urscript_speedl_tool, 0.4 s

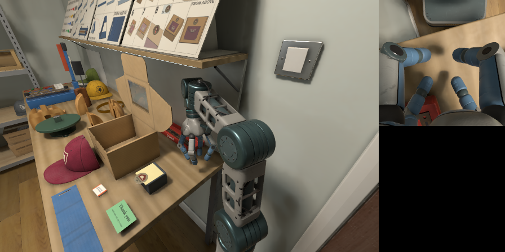R 31 431 479, 8 96 -28, -95 16 27, 54, tips 0 -36 157, 36 0 157, 0 36 157, -36 0 158. Base. Head -29 31. Camera 483, 0 52 85, 100 0 0

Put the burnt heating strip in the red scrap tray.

speedl(in_tool([0.118, -0.056, 0.062, -0.23, -0.08, 0.19]), a=5)
rq_move(169)
set_thumb([0.000, 0.000, 0.000])
set_index([0.000, 0.000, 0.000])
set_middle([0.000, 0.000, 0.000])
set_ring([0.000, 0.000, 0.000])
set_base([0.000, 0.000, 0.000])
set_head([0.00, 0.00])
